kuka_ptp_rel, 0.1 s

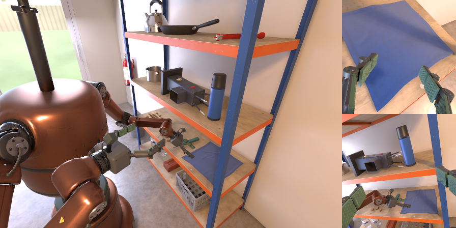R joints 25 53 -1 131 -85 41 -17, 488 -73 1096, 45 89 -7, 89 -45 -2, 138. L joints 7 34 3 95 -149 47 6, 642 391 614, 74 0 -67, 2 -100 2, 90. Torso joints 288. Camera 659 -537 1455, -16 85 -49, 98 18 -1

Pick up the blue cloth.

L: PTP_REL {A1 2.91, A2 -0.59, A3 -0.32, A4 -3.51, A5 -1.40, A6 1.09, A7 0.47}
